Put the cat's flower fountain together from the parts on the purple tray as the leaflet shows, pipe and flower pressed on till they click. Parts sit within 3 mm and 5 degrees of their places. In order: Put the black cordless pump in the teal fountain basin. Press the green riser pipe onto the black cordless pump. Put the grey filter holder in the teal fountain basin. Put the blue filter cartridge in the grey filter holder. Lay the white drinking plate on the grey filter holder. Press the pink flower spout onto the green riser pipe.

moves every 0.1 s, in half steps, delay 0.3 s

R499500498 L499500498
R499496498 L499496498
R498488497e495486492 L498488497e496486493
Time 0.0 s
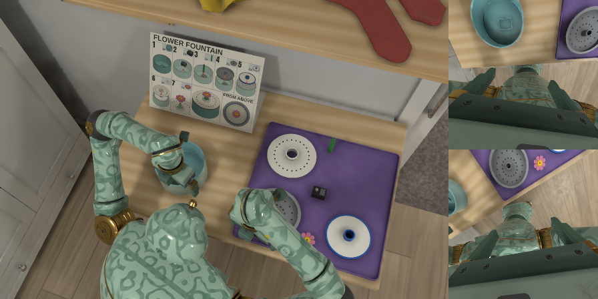C564 R501774321499600500581501442110e545756277 L450787364500600501581500441110e395763401

R497476495502500499500e490472485 L497476495e491474489
R496466493e489462483 L497466495502500499500e488464486
R497458495e486456483 L498458497e486456483
R499450498e481450482 L499450498e486450478
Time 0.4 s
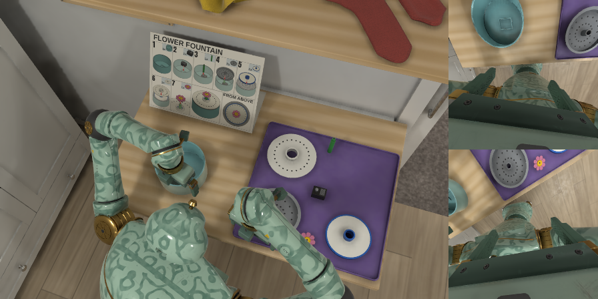C564 R501772321500600500581501442110e544755276 L450786364500600500581500441110e395762401

R499444498e476446482 L499446498e486448478
R499448498e480448484 L499448498e487450480
R499456498e486452485 L499454498e489454483
R500458500e488456489 L500458500e490456485
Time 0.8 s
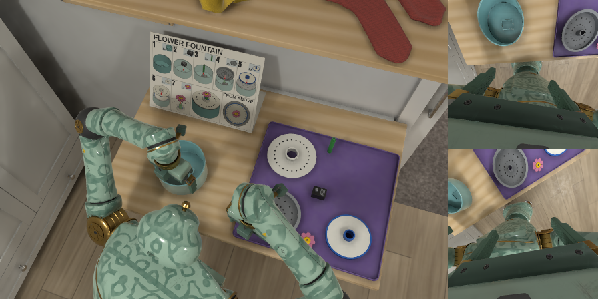C564 R501762320500600501581501442110e541746272 L449776363500600501581500441110e392752397

R500458500e488456489 L500458500e490456485
R500460500e489456490 L499458498e491458487
R499458498e489456490 L499458498e491456487
R499456498e489456490 L500456500e490456485
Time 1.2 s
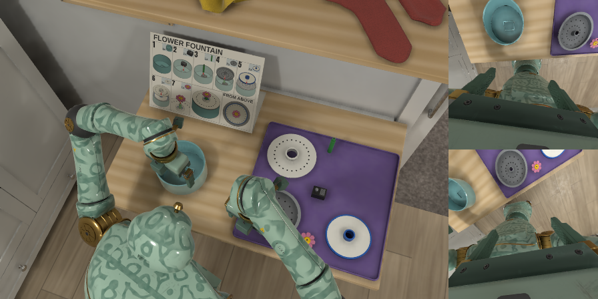C564 R501752320500600501581501442110e537735269 L449766363500600501581500441110e390742393

R500458500e489456490 L500458500e491456487
R500460500e490456492 L500460500e492458488
R500458500e487452487 L500458500e492456488
R500456500e477444479 L498454501e491454487
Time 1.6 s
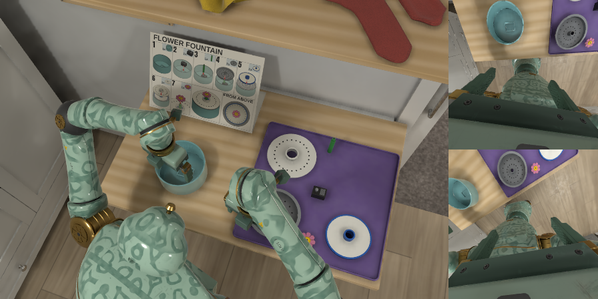C564 R501743320500600501581501442110e534725267 L449756363500600501581500441110e388732389

R499456498e476444478 L498456501e491454487
R496450493502500499500e477446477 L500454500e493454486
R492446488503500498500e483448478 L500454500e494452487
R490444485503500498500e485450481 L500456500e494454487
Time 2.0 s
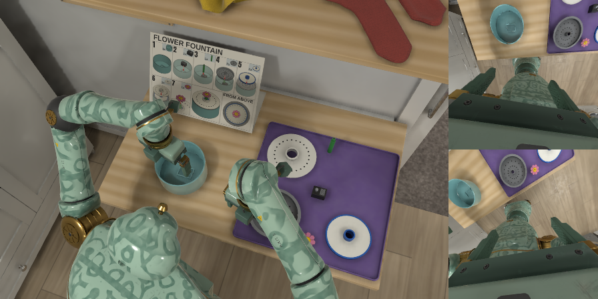C564 R501733320500600501581501442110e530711263 L449746363500600501581500441110e386720386

R489446483503500498500e488452482 L500458500e495454489
R490452485e489454483 L501462502e495456492
R493464490502500499500e497460488 L501470502e495464496
R497478495502500499500e498474494 L501482502e496476498
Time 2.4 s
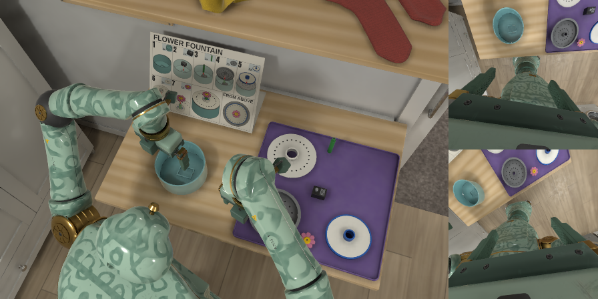C564 R499722318501600503581501442110e527703260 L449738363500600501581501441110e385712384

R499490498e498490497 L501492502e499490498
Re497498499 L501498502e499498498
hold
hold
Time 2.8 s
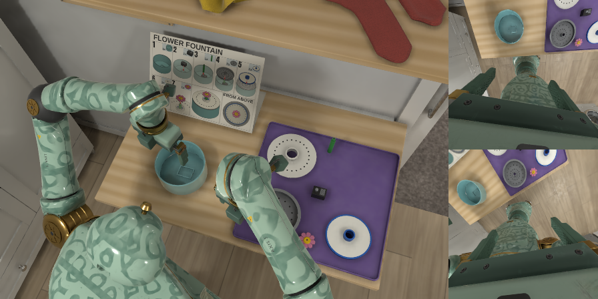C564 R498716316502600504581501442110e526695257 L450733363500600501581501441110e384704383

hold
B500500503
R499498498 B501500511
B503500524
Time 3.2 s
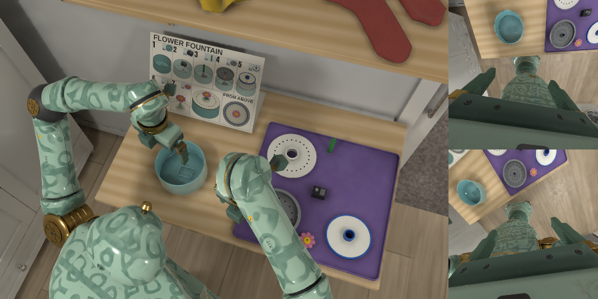C564 R498716316502600504581501442110e526694257 L450733364500600501581501441110e384704382

B505500538
B506500550
B507499559
B508499566
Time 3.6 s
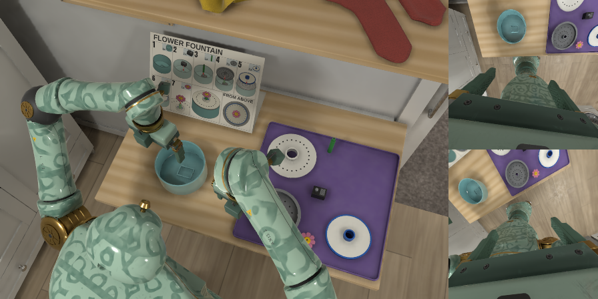C564 R496716321501600505585501448110e528694264 L445732366500600501585501447110e378704380

B509500573
B509500575
B509500575
B509500572
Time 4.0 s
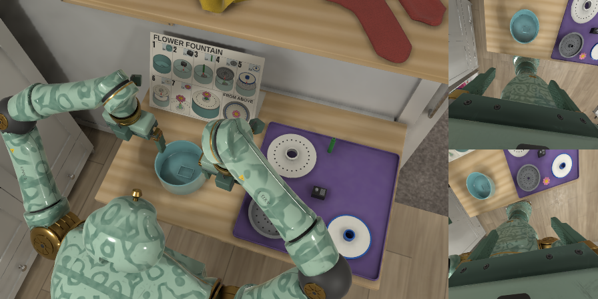C564 R489716337500600505594501465110e531694287 L430732371500600501593501464110e362704372

B508500565
L502498498498500500500 B507500557
B506499547
L500500498500500500500 B505499536
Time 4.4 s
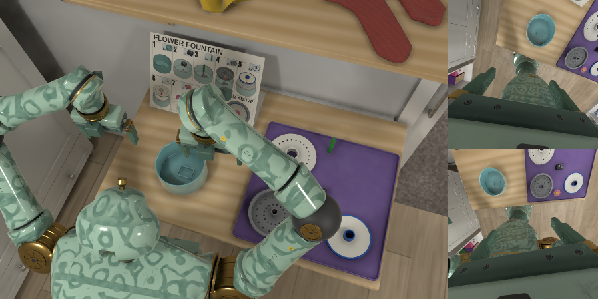C564 R478716351500600505599501484110e530694307 L414733373500600501598500483110e349704363

B503500522
hold
hold
hold
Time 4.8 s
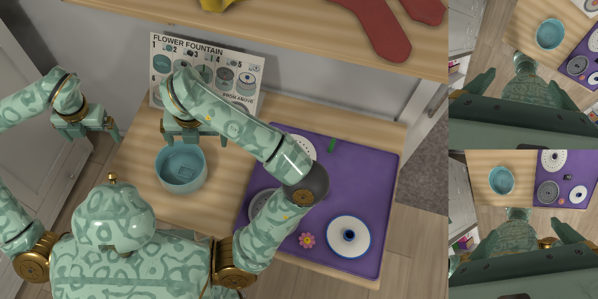C564 R470716360499600505600501497110e526694326 L403733373500600500600500496110e339704352

hold
hold
hold
hold
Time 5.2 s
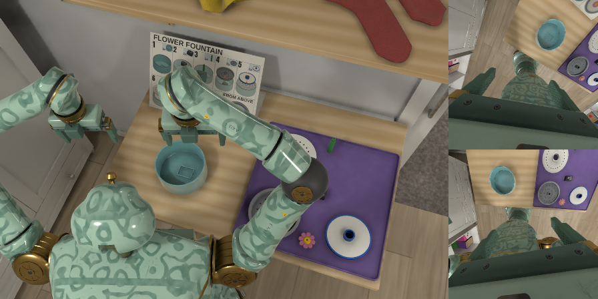C564 R470716360499600505600501497110e526694326 L403733373500600500600500496110e338704352

hold
E490503
E465509
E434517
E412523
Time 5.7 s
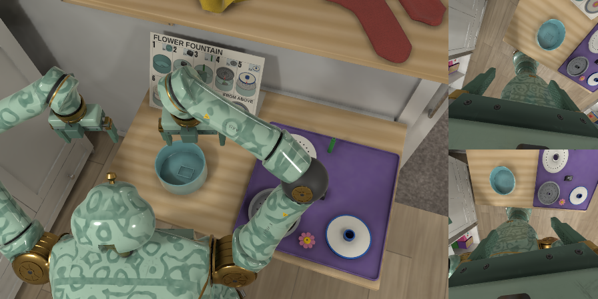C564 R470716360499600505600501497110e526694326 L403733373500600500600500496110e339704352

E411523
E431518
hold
hold
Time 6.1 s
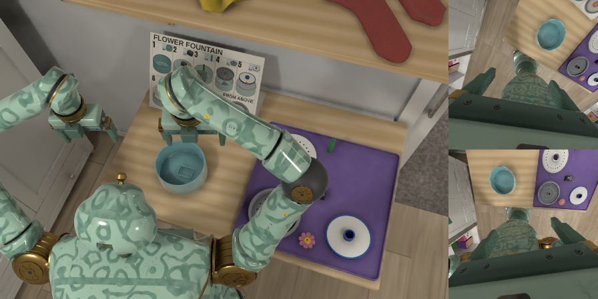C564 R470716360499600505600501497110e526694326 L403733373500600500600500496110e339704352

hold
hold
hold
hold
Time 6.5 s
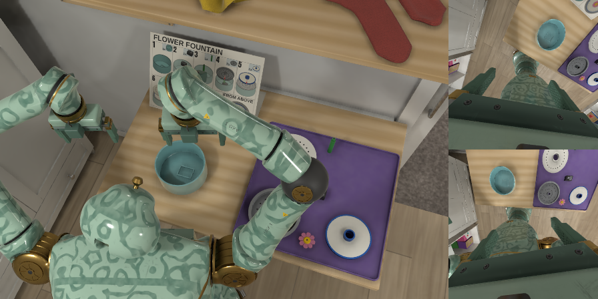C564 R470716360499600505600501497110e526694326 L403733373500600500600500496110e339704352

hold
R513518500500508500500e519516511 L491500500
R529538504500518500500e539532521 L479500499
R546554509500528500500e555544518 L464500499
R558568510498534501500e563552507 L449498500
R560576509498536501500 L437498499
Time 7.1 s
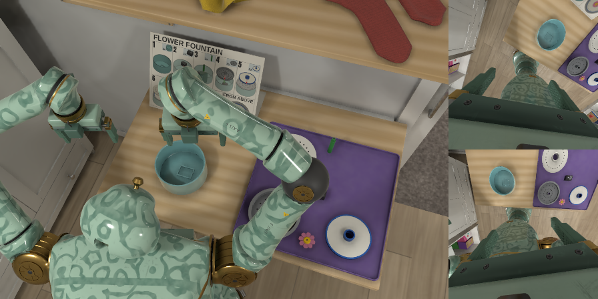C564 R472718360499600505600501493110e530698328 L402733373500600500600500496110e337705351

R560574509500538500500 L433500499
R560574509500538500500 L433500499
R560576509498538501497 L442500499e465502464
R562576510500538500500 L462498500e484480448
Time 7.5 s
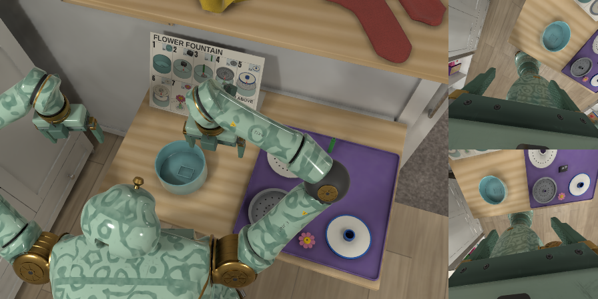C564 R484733362500600504595501468110e544709329 L390733373500600501600500496110e327707346

R559570507500534500500 L480498501500500500500e499464438
R537542502500520500500 L492498497e501478464
R512514501500508500500 L496498497502498499500e496502497
R501506502500504500493 Le494510512
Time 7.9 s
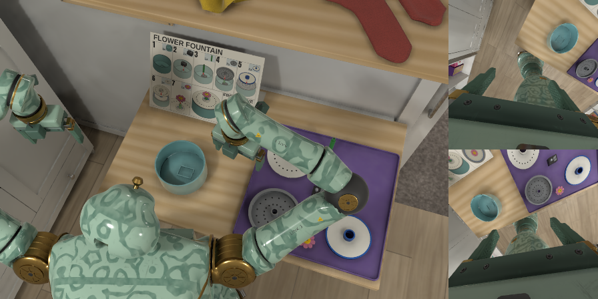C564 R495748365500600504583502445107e553719327 L380733374500600500600500496110e322706339

R522530505500514500500 L495502503e503492488
R550560507500528500492 L496500500500498500500e510474460
R563576507498536501500 Le508478465
R564576509500538500493
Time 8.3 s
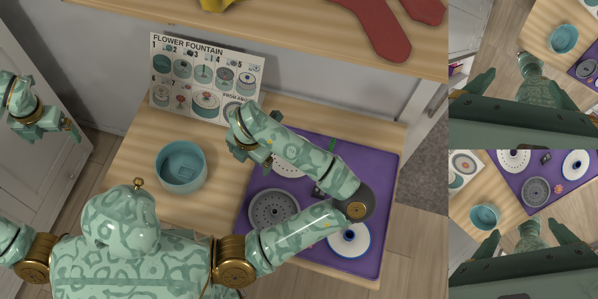C564 R500754365500600504577502436100e556724325 L379733373501600501600499497110e322704335

R559576512500538500500
R556576511500538500493
R560576509499538498500
R562576508499538498492
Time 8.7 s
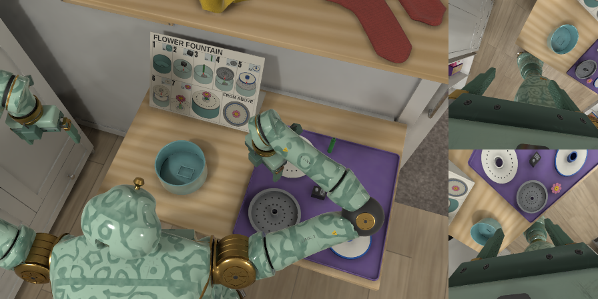C564 R514771367500600503556502417085e564740318 L379733373501600501600500498110e324701330

R561576511500538500500
R559576512500538500493
R559576512500538500500
R561578511500538500495
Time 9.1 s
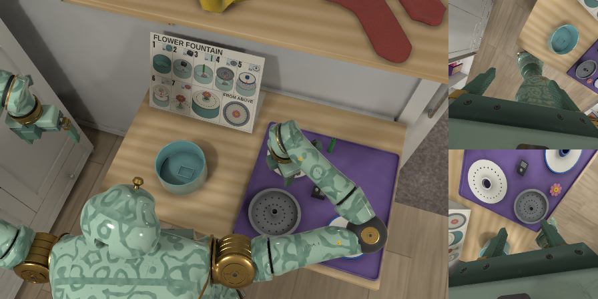C564 R525786369501600501534501406070e567749313 L378733373501600501600499498110e323701330

R560578509500538500500
R558576510502538499500
R559578512502538499500
R559578512500536500500
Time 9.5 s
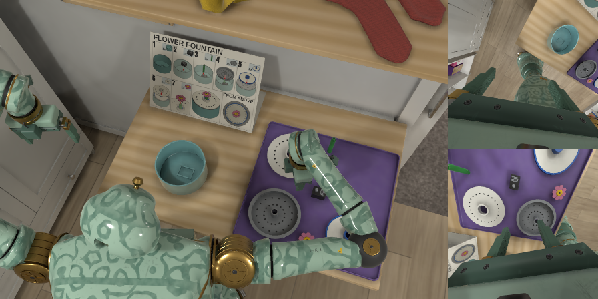C564 R538803372500600500506500400058e568758307 L378733374501600501600499498110e323701330

R556578511500532500500
R551576509502528499500
R537562509502516499500
R523542507
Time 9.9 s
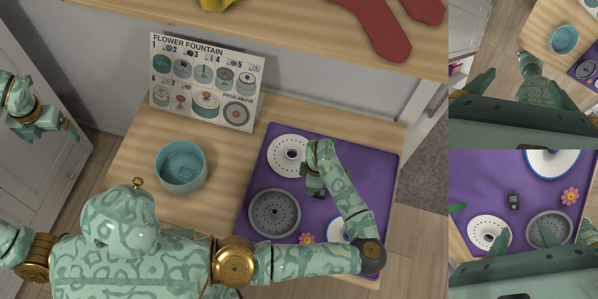C564 R551820374500600500478500402058e568761304 L378733373501600501600499498110e323701330

R511522504
R503506501502500499500
hold
hold
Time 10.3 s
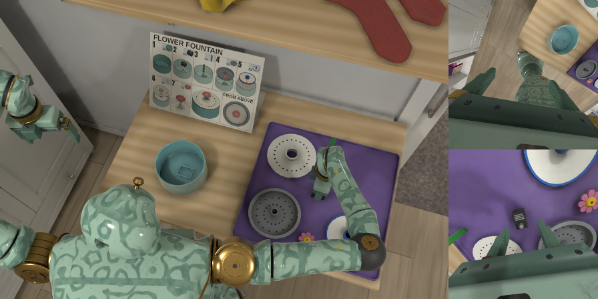C564 R560835376500600500465500406058e568761306 L378733374501600501600499498110e323701330

hold
hold
hold
R500498500
hold
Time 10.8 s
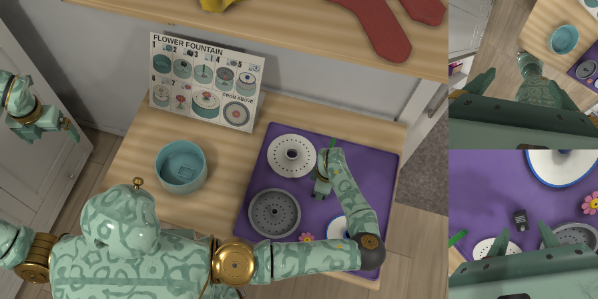C564 R560835376500600500465500406058e568761306 L378733374501600501600500498110e323701330

R498498501
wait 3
R501512502
R503526505500498500500
R502536504
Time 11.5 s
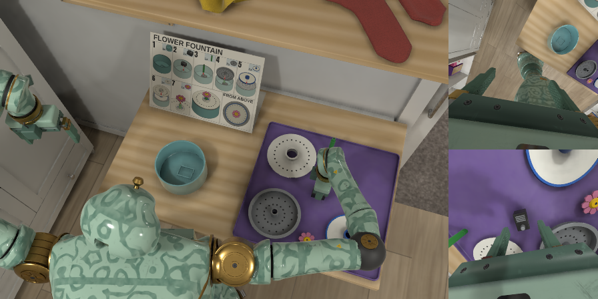C564 R560835376500600500465500406058e568761306 L378733374501600501600500498110e323701330

R500540500500498500500
R500532500
R500520500
R499510498e498506501
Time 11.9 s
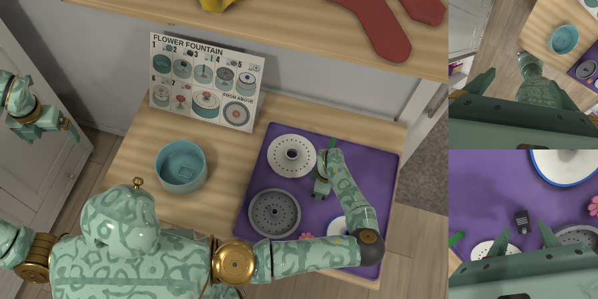C564 R560841377500600500466500406058e568761310 L378733374500600501600500498110e323701330

R499504498500500500460e499506498
R500502500500500500460e498502501
R500502500500500500460e498500501
R500502500500500500469e500502500 L499500498
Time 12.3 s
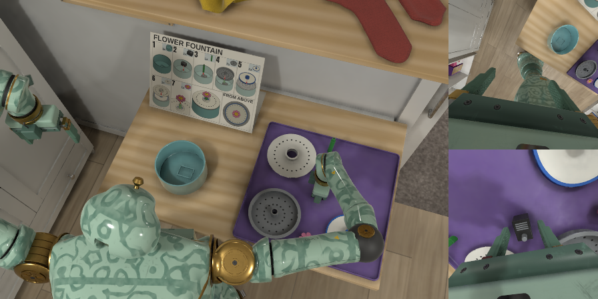C564 R560845377500600500467500406058e568761311 L378733374501600501600499498110e324701330

hold
hold
hold
hold
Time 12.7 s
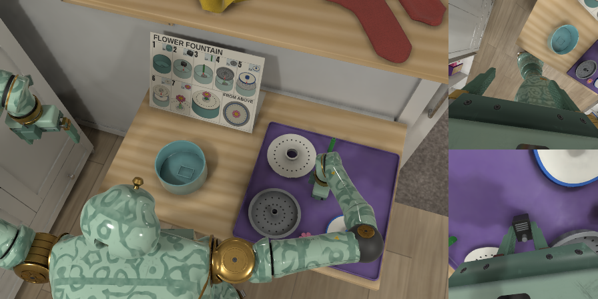C564 R560845377500600500467500406031e568761311 L378733373501600501600499498110e323701330

hold
R499486498
R494472501
R476462505
R453456509
R429450514
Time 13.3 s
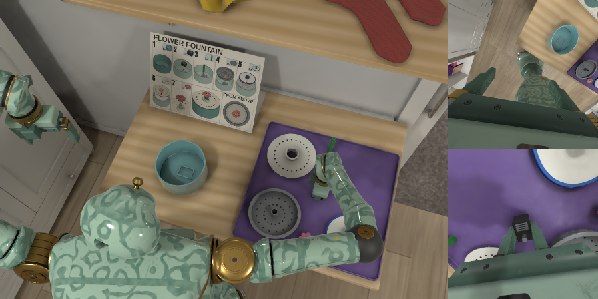C564 R560844377500600500467500406031e568761310 L378733374500600501600500498110e324701330

R413448518
R404450517
R404452517
R404454517
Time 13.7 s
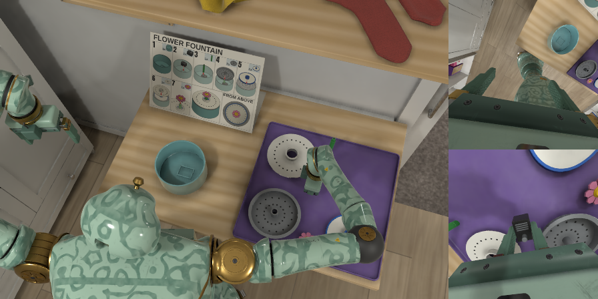C564 R548834379500600500467500406031e567760313 L378733373500600501600500498110e324701330

R402454518
R400456519e476472569
R400458519e470468572
R402462518
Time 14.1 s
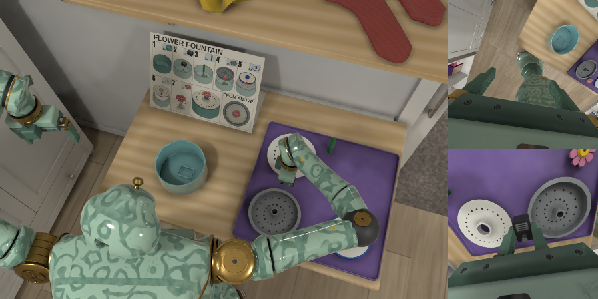C564 R530825383500600500467500406031e566757321 L378733373500600501600500498110e324701330

R400464519501502502500
R399466520
R399468520
R396474519
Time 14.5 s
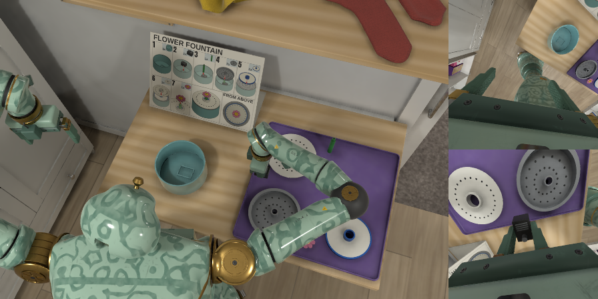C564 R506815387501600500467500406031e557750341 L378733373500600501600500498110e324701330

R396480519
R395488522
R395498522
R399516520
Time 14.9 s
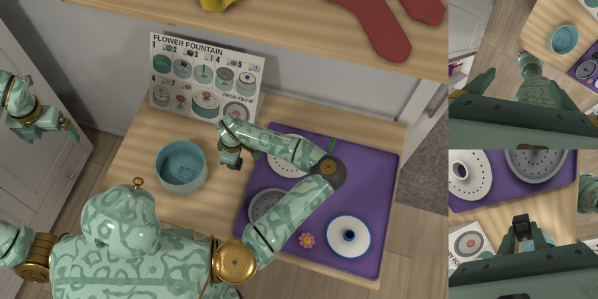C564 R483809392500600500466500406031e543746358 L378733373500600501600500498110e324701330

R402532518
R418558515
R439580512
R462594509
